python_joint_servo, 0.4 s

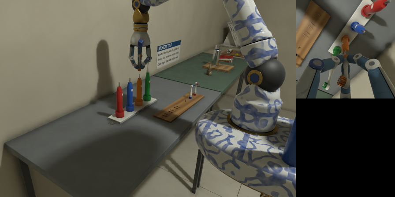R joints 24 28 24 88 -12 66 -1, 551 -56 1006, 1 0 -100, 100 6 1, 8, tips 0 -12 146, 10 5 147, -11 6 146. Torso joints 514. Base. Camera 41 739 1274, 46 -79 -41, -86 -51 4
arm.servo_j([0.411, 0.494, 0.412, 1.536, -0.207, 1.150, -0.024])
arm.gripper.move(0.008)
arm.move_thumb(0.000, -0.012, 0.146)
arm.move_index(0.010, 0.005, 0.147)
arm.move_middle(-0.011, 0.006, 0.146)
torso.move(0.514)
base.move(0.000, 0.000, 0.000)

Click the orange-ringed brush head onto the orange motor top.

arm.servo_j([0.414, 0.524, 0.406, 1.537, -0.196, 1.138, -0.019])
arm.gripper.move(0.000)
arm.move_thumb(0.000, -0.004, 0.142)
arm.move_index(-0.001, -0.001, 0.140)
arm.move_middle(0.000, 0.001, 0.141)
